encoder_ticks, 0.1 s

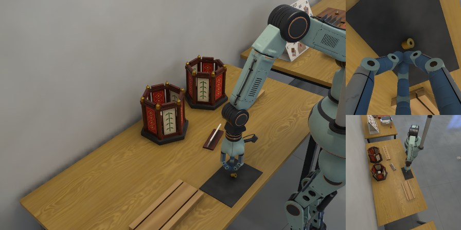R joints -62 52 101 -7 25 -51, 226 453 60, 0 1 -100, -50 87 1, 0, tips 0 -8 147, 6 3 147, -6 3 147. Torso joints 321. Base. Camera -317 1346 1069, 55 -59 -59, -75 -66 -4
1342,2644,3192,1965,2335,1465,0,0,-8,147,6,3,147,-6,3,147,321,0,0,2048

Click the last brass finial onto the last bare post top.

1346,2653,3181,1966,2337,1366,0,0,-3,145,0,0,144,-1,-1,144,321,0,0,2048
